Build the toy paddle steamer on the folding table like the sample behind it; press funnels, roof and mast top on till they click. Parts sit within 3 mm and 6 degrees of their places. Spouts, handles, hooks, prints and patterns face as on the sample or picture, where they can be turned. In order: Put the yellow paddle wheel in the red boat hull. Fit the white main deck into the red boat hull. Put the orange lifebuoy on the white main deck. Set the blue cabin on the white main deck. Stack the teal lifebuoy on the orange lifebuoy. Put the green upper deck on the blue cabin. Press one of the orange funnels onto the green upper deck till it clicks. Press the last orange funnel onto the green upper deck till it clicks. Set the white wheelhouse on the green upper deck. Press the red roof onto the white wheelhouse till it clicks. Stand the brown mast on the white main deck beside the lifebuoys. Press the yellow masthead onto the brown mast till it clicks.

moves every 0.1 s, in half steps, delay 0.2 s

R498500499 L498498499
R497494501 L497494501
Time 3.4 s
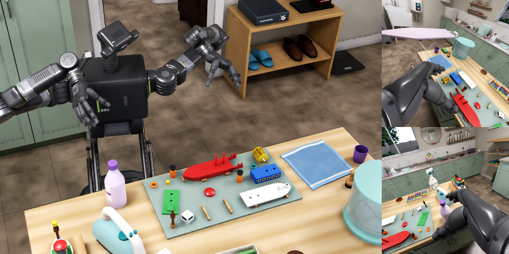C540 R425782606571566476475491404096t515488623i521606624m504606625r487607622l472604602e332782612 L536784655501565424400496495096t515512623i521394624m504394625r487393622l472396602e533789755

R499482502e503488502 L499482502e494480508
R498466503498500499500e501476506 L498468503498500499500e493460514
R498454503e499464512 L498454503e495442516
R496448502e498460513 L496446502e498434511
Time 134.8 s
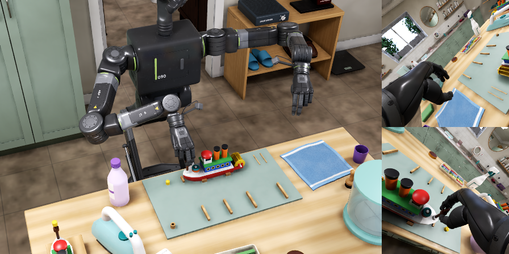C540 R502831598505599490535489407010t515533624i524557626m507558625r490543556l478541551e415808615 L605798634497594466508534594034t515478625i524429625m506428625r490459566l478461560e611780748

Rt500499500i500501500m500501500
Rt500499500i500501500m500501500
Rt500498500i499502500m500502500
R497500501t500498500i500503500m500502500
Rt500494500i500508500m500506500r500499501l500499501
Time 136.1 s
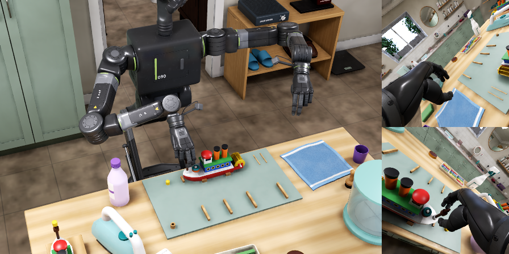C540 R502832598505599490535489407030t514524624i524570626m507569625r491540564l478540557e415808615 L605798634497594466508534594034t515478625i524429625m506428625r490459566l478461560e611780748

hold
R497494501
R497476501
R496458499
R485458497502496501500
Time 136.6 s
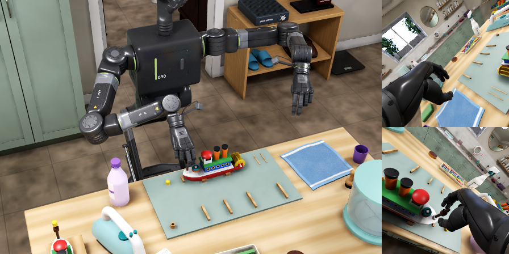C540 R502831598505599490535489407030t514524624i524570626m507569625r490540566l479539559e415808615 L605798634497594466508534594034t515478625i524429625m506428625r490459566l478461560e611780748

R471474493506494502500t501501500i500499500
R453512484508490503500
R442552479509488504500e426510521
R438582481510486507500
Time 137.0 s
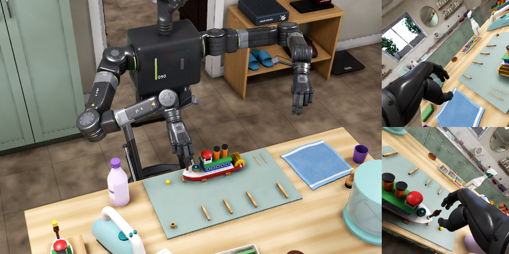C540 R499825597504600492538491408030t515524624i524569626m507569625r490540566l479539559e413804615 L605798634497594466508534594034t515478625i524429625m506428625r490459566l478461560e611780748

R443588481508488506500
R452580485507490504500
R464560488505492503500
R480532494
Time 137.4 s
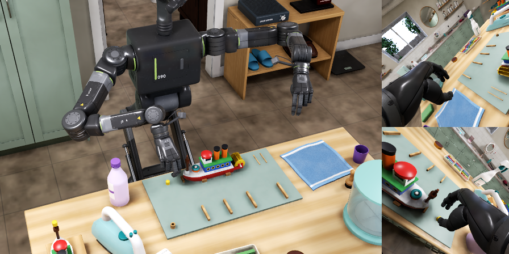C540 R487841593501600499546499411029t515525624i524569626m507569625r490540566l479539559e398808620 L604798634497594466508534594034t515478625i524429625m506428625r490459566l478461560e611780748

hold
hold
hold
hold
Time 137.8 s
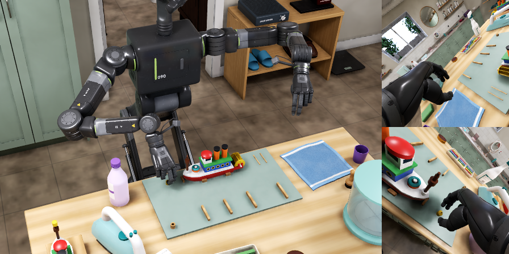C540 R483847592499600501549501413029t515525624i524569626m507569625r490540566l479539559e393810623 L605798634497594466508534594034t515478625i524429625m506428625r490459566l478461560e611780748

hold
R500498500
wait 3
R497508501
R497520501498500499500t500503500i500498500m500498501
R496524502t500504499m500499500
R497518501t500508498i499495499m499497499r500500498l500501498
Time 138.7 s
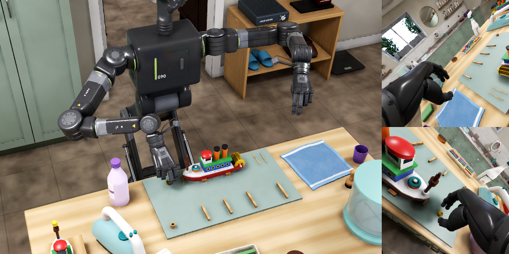C540 R484848592500600501549501413029t515525624i524569626m507569625r490540566l479539559e393810623 L605798634497594466508534594034t515478625i524429625m506428625r490459566l478461560e611780748

R497510501t500501500i500499500m500499500r500500501l500501500
Rt500503499i500497499m500497499r499500500l500500499
Rt500497501i500501500m500500501r500500501l500499501
Rt500499501i500498500m500498500
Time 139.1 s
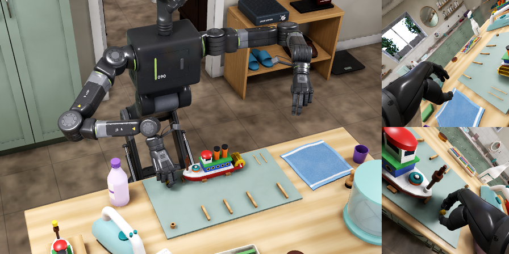C540 R484852592500600500549500413021t515530624i524565625m506567625r490540565l479540559e393812624 L605798634497594466508534594034t515478625i524429625m506428625r490459566l478461560e611780748

Rt500501501i500497501m500496501l500500501
Rt500504500
Rt500505500i500495500m500495500
Rt500504500i500494500m500494500
Rt500504500i500494500
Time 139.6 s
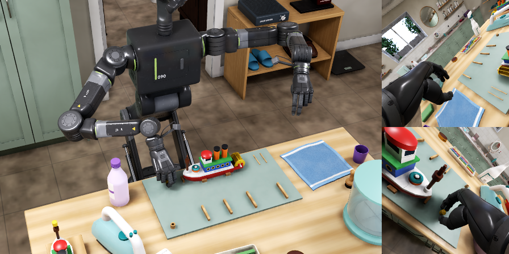C540 R484852592500600500549500413017t515530624i524562626m506563626r491540566l479539560e393812624 L605798634497594466508534594034t515478625i524429625m506428625r490459566l478461560e611780748

Rt500499500i500494500m500497500
Rt500502499i500498499m500498499
Rt500508498i499497498m500497498r500500499l500500499
Rt501513496i499497498m500496497r500500497l501500497
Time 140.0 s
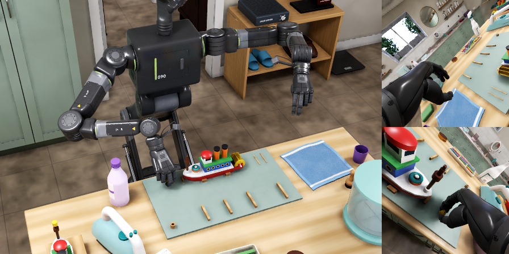C540 R484852592500600500549500413010t515532625i524557626m506558626r491540566l479539560e393812624 L605798634497594466508534594034t515478625i524429625m506428625r490459566l478461560e611780748

R497496501t501512497m499496498
R499486502i499495498m499495498r500500497l501501497
R502472501r500500497l501500498
R509446504l500500498
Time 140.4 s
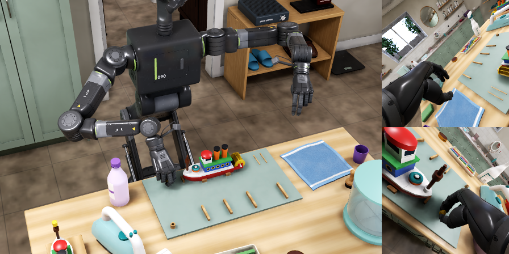C540 R484852592500600500549500413008t515534624i524557625m507558625r491540563l479539557e393812624 L605798634497594466508534594034t515478625i524429625m506428625r490459566l478461560e611780748

R519422508500498500500r499500497l500500498e522468478
R531404511l500500498e537458469
R541396515500498500500t501511497r500501497l500501498
R548396518500498500500l500501498
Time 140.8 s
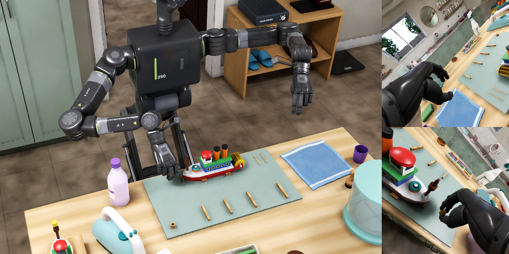C540 R485844593500600500549500413008t515534624i524557625m506558625r491540561l479539555e395808622 L605798634497594466508534594034t515478625i524429625m506428625r490459566l478461560e611780748

R552406520500496500500m500494498r500501498l500501498
R549434520
R541466518500498500500
R526498512i498494498r500501499l500501499
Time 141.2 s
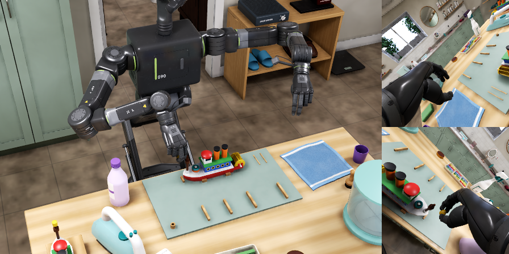C540 R496822596500600500551500414008t515535624i524557625m506558625r490541557l479541552e408800615 L605798634497594466508534594034t515478625i524429625m506428625r490459566l478461560e611780748

R511516505
R502516501
Ri499494498r499502499
hold
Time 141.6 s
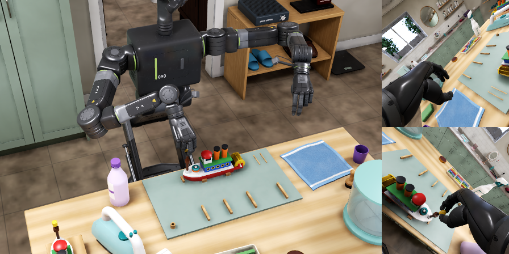C540 R502819599500600500552500414008t515534624i523557625m506558626r490542556l478542551e415799613 L605798634497594466508534594034t515478625i524429625m506428625r490459566l478461560e611780748

hold
R499500502497500501500
R499500502496500502500
R499502502
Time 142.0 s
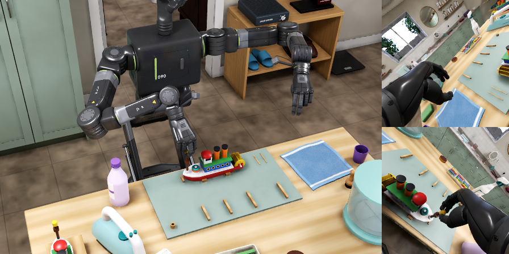C540 R502820598500600500552500414008t515534624i524557625m506558626r490543555l478542551e415799613 L605798634497594466508534594034t515478625i524429625m506428625r490459566l478461560e611780748

R499504502
R497508501
R497506501
R497504501
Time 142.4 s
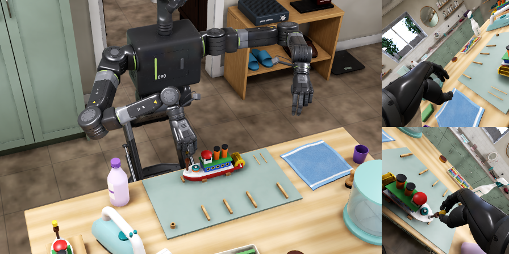C540 R503821599499600498552499414008t515534624i524557625m506558626r490543555l478542551e416800613 L605798634497594466508534594034t515478625i524429625m506428625r490459566l478461560e611780748

R497504501
hold
hold
R497500501
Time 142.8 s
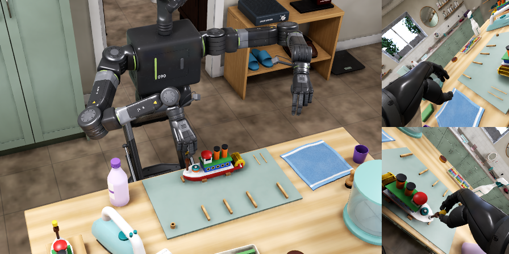C540 R503822599499600498552499414008t516534624i524557625m506557625r490543555l478542551e415800613 L605798634497594466508534594034t515478625i524429625m506428625r490459566l478461560e611780748

R497496501
R497492501t500511496
R497490501
R497492501
